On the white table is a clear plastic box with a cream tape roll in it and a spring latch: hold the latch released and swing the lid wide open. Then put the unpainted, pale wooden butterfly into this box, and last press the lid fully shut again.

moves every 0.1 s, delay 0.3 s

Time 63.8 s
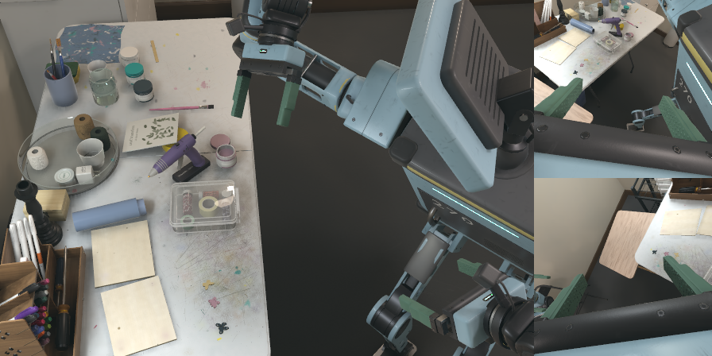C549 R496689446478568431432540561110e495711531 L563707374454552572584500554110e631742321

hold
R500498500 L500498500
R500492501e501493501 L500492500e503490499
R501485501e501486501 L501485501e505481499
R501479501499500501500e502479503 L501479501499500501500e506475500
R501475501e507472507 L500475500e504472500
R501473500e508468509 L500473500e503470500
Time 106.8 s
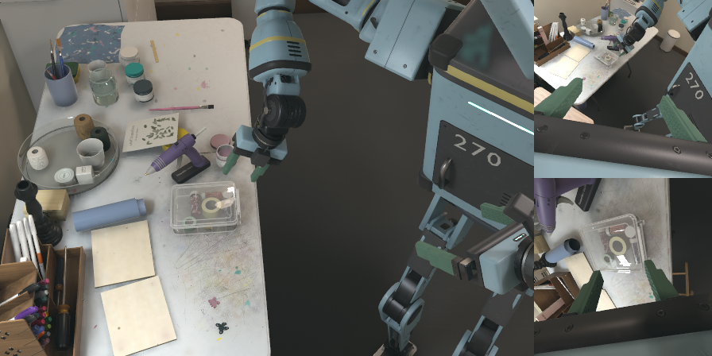C549 R483768482455589497589545507060e507671545 L563672374454552572584500554110e642699328

hold
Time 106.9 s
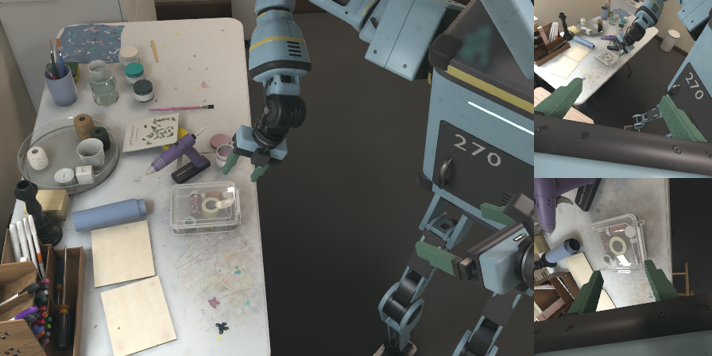C549 R483768482455589497589545507060e507671545 L563672374454552572584500554110e642699328

done
